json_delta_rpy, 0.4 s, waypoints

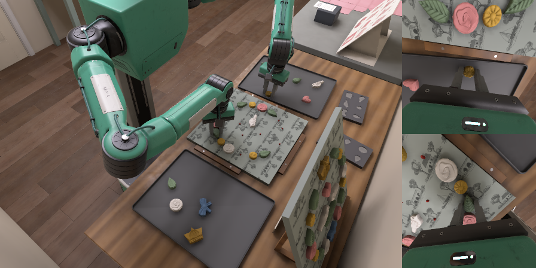R 447 -86 29, 0 -1 -100, -70 -71 0, 25. L 510 231 19, 0 -1 -100, -100 4 0, 27. Base. Camera 779 -651 810, -37 52 -77, 82 58 0

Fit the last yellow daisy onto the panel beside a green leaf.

{"right": {"position": {"x": 0.2, "y": -0.2, "z": 0.2}, "rotation": {"roll": -0.1, "pitch": 0.1, "yaw": 0.0}, "grip": 0.32}, "left": {"position": {"x": 0.1, "y": 0.3, "z": -1.0}, "grip": 0.00}, "base": {"forward": -0.1, "left": -0.1, "turn_left": 0.0}}
